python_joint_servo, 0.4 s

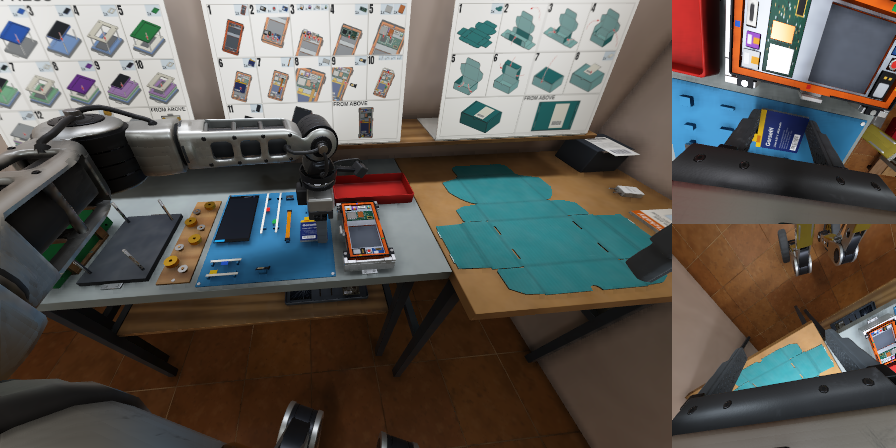R joints 122 69 -86 126 -60 109 -117, 295 -260 246, 0 0 -100, 0 100 0, 110. L joints 84 36 -92 92 -94 85 -13, 475 151 22, 0 0 -100, -94 -34 0, 63. Torso joints 354. Base. Head 15 45. Camera 119 21 407, 68 18 -71, 26 -97 0
right.servo_j([2.122, 1.198, -1.507, 2.202, -1.047, 1.900, -2.041])
right.gripper.move(0.110)
left.servo_j([1.475, 0.623, -1.613, 1.608, -1.649, 1.477, -0.229])
left.gripper.move(0.063)
torso.move(0.354)
base.move(0.000, 0.000, 0.000)
head.move(0.261, 0.786)

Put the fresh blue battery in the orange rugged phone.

left.servo_j([1.538, 0.507, -1.570, 1.579, -1.596, 1.557, -0.148])
left.gripper.move(0.058)
